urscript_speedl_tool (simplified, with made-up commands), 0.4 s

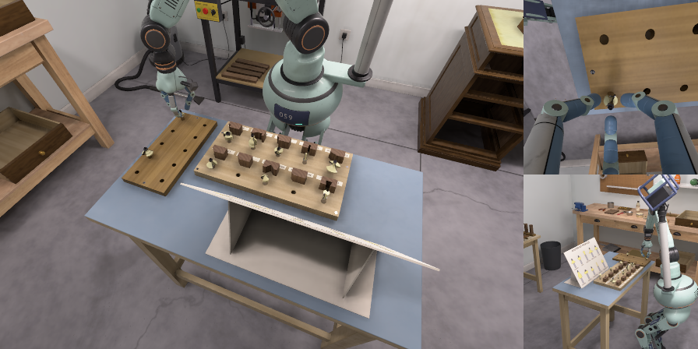R -288 564 723, -1 100 0, -84 0 -54, 32, tips 0 -24 147, 21 12 146, -20 12 146. Base. Camera 612, -1 79 61, 100 1 0

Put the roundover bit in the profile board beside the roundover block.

speedl(in_tool([-0.001, 0.000, 0.048, 0.00, 0.00, 0.00]), a=5)
rq_move(215)
set_thumb([0.000, 0.012, 0.000])
set_index([-0.011, -0.006, 0.000])
set_middle([0.011, -0.005, 0.000])
set_base([0.000, 0.000, 0.000])
